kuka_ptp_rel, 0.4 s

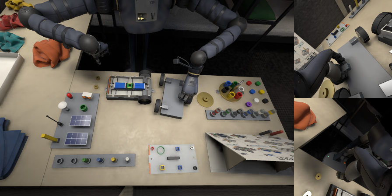R joints 79 74 -80 129 122 -105 -109, 271 -291 133, 0 0 -100, -98 19 0, 43, tips 15 18 124, 24 76 125, 7 76 125, -10 40 66, -21 39 59. L joints 77 48 -90 112 50 -58 51, 541 137 56, 0 0 -100, -93 38 0, 18, tips 15 -29 124, 24 -62 125, 7 -63 125, -10 -40 63, -21 -39 57. Torso joints 700. Base. Camera 864 -182 744, -44 15 -89, 20 98 6

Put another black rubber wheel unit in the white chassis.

L: PTP_REL {A1 1.00, A2 0.20, A3 0.65, A4 0.43, A5 1.44, A6 -0.96, A7 -0.56}
L: GRIP(3.2)
L: SET_thumb({thumb_x -0.1, thumb_y -1.0, thumb_z -0.7})
L: SET_index({index_x -0.4, index_y 1.2, index_z -0.4})
L: SET_middle({middle_x -0.9, middle_y 0.8, middle_z 0.1})
L: SET_ring({ring_x 0.1, ring_y 0.1, ring_z -3.1})
L: SET_little({little_x -0.2, little_y -0.7, little_z -2.7})
